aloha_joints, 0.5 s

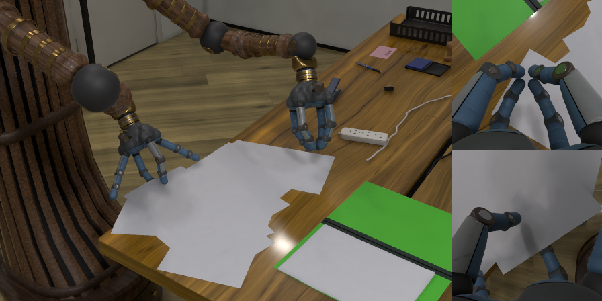R joints 3 76 -134 124 29 -103 -28, 459 -5 10, 66 -16 -73, -71 18 -68, 35, tips 0 -26 179, 146 0 157, 0 28 179, -146 0 158. L joints 55 46 -68 91 59 -74 110, 814 269 112, 41 -41 -81, -9 -91 41, 15, tips 0 17 179, 17 0 179, 0 -17 179, -17 0 179. Torso joints 326. Base. Camera 1471 -1064 998, -50 69 -52, 82 58 -2
[0.961, 0.804, -1.178, 1.586, 1.029, -1.288, 1.916, 0.08, 0.000, 0.017, 0.179, 0.017, 0.000, 0.179, 0.000, -0.017, 0.179, -0.017, 0.000, 0.179, 0.058, 1.323, -2.340, 2.168, 0.514, -1.799, -0.489, 0.18, 0.000, -0.026, 0.179, 0.146, 0.000, 0.157, 0.000, 0.028, 0.179, -0.146, 0.000, 0.158, 0.326, 0.000, 0.000, 0.000]

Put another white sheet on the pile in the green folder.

[0.961, 0.804, -1.178, 1.585, 1.029, -1.288, 1.916, 0.08, 0.000, 0.017, 0.179, 0.018, 0.000, 0.179, 0.000, -0.017, 0.179, -0.018, -0.001, 0.179, 0.052, 1.342, -2.329, 2.193, 0.521, -1.846, -0.487, 0.09, 0.000, -0.016, 0.179, 0.147, 0.000, 0.157, 0.000, 0.019, 0.179, -0.145, 0.000, 0.158, 0.326, 0.000, 0.000, 0.000]
